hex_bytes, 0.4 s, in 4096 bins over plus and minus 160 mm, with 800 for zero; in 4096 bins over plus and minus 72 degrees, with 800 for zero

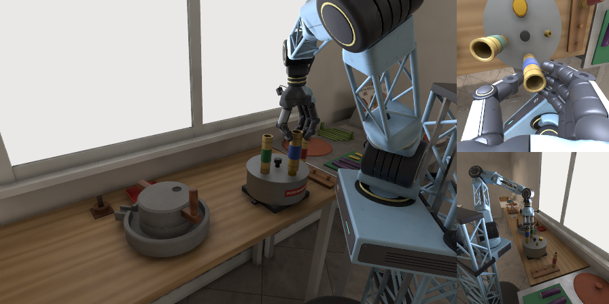R 246 364 950, 11 99 3, 89 -11 44, 36, tips 0 -28 175, 30 22 177, 0 31 179, -30 22 177. Camera 657, 1 42 91, 100 -2 0

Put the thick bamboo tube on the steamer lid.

8077E18E1800800800DC2800800800800800800800800800800800800
